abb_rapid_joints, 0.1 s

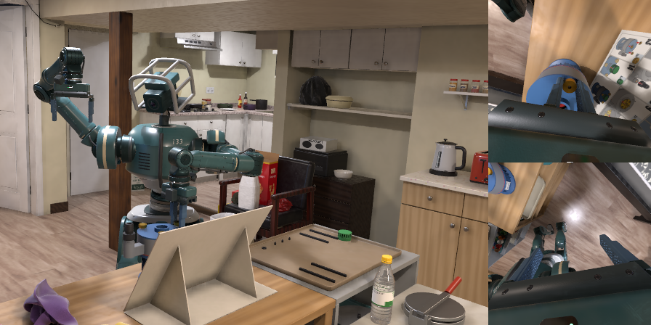R joints -1 134 40 98 -36 111 -144, 296 -292 467, 0 0 -100, 0 -100 0, 110. L joints 92 23 -83 80 -90 98 -164, 521 89 174, 0 -1 -100, 66 75 0, 25. Torso joints 411. Base. Camera 2033 154 652, -98 9 -18, 8 100 5
T_ROB_R: MoveAbsJ [-0.5,134.2,40.5,97.6,-36.2,111.2,-144.3], vmax, fine, tool0;
T_ROB_R: g_MoveTo 110.0;
T_ROB_L: MoveAbsJ [91.9,22.6,-82.6,79.8,-89.5,97.9,-163.8], vmax, fine, tool0;
T_ROB_L: g_MoveTo 24.7;
Set_torso [411.2];
Set_base [0.0,0.0,0.0];

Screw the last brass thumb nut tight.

T_ROB_R: MoveAbsJ [-0.6,134.3,40.5,97.6,-36.2,111.2,-144.4], vmax, fine, tool0;
T_ROB_L: MoveAbsJ [91.9,22.5,-82.6,79.6,-89.6,97.9,-158.1], vmax, fine, tool0;
T_ROB_L: g_MoveTo 15.8;
